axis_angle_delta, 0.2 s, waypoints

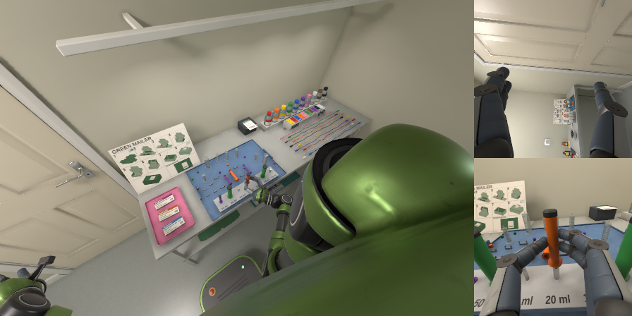R 450 -352 111, 100 1 -2, 1 -100 0, 11, tips 0 -14 144, 12 14 146, -12 14 146. L 467 483 388, 83 56 0, 0 0 -100, 126, tips 0 75 145, 12 -74 147, -12 -74 147. Base. Head -33 52. Camera 95 -41 899, 52 -34 -78, -55 -84 0

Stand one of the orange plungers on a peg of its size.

right position: -0.1 0.0 -1.5; rotation: -0.16 0.99 -0.06 0.2; gripper: 0.0; thumb: 0.0 1.6 -0.7; index: 0.0 -1.4 -0.6; middle: 0.0 -1.5 -0.6
left position: 0.0 0.0 0.0
base: 0.0 0.0 0.0
